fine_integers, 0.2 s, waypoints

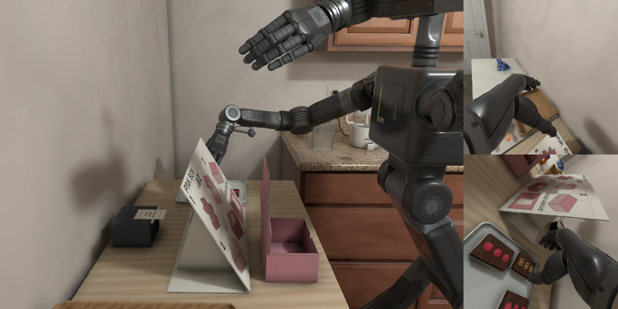R 600 -189 114, 36 0 -93, 6 100 2, 71, tips 15 4 125, 21 89 125, 4 90 126, -13 90 122, -28 92 108. L 481 360 531, 78 -14 -61, -25 -96 -10, 96, tips 15 12 123, 21 -106 124, 4 -106 125, -13 -107 122, -28 -104 102. Base. Camera 513 993 540, 1 -96 -29, -100 -1 0
59993,-18888,11357,922,27738,186,7073,1511,379,12457,2140,8929,12537,407,8973,12557,-1260,9027,12181,-2765,9158,10807,48056,35971,53091,27652,-4274,13766,9600,1504,1196,12310,2112,-10565,12424,397,-10618,12530,-1256,-10691,12154,-2815,-10438,10222,0,0,0

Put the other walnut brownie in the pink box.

61179,-19080,10944,960,27675,-272,7111,1533,335,12452,2134,8929,12601,410,8991,12558,-1257,9045,12181,-2760,9176,10801,48034,35958,53101,27628,-4280,13789,9600,1502,1195,12310,2112,-10562,12425,397,-10616,12531,-1257,-10692,12153,-2815,-10436,10223,5,-11,-1
